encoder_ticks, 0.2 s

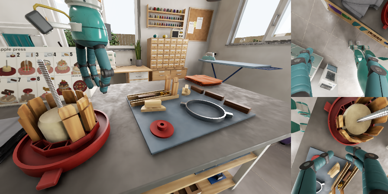R joints 92 58 -72 111 92 -86 65, 434 -133 991, 8 2 -100, 99 13 8, 29, tips 0 -24 145, 12 23 147, -12 23 147. L joints 98 112 -58 120 -58 108 -52, 276 391 1181, 0 0 -100, 0 -100 0, 126, tips 0 75 145, 12 -74 147, -12 -74 147. Torso joints 483. Base. Head -42 26. Camera 176 -62 1070, 67 -61 -44, -67 -74 0
3090,2707,1226,3310,3093,1072,2788,29,0,-24,145,12,23,147,-12,23,147,3163,3321,1388,3409,1393,3279,1451,126,0,75,145,12,-74,147,-12,-74,147,483,0,0,2048,1567,2343

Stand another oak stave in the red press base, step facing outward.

3060,2813,1229,3333,3106,1080,2759,30,0,-24,145,12,23,147,-12,24,147,3162,3320,1387,3409,1392,3278,1451,126,0,75,145,12,-74,147,-12,-74,147,484,0,0,2048,1568,2343
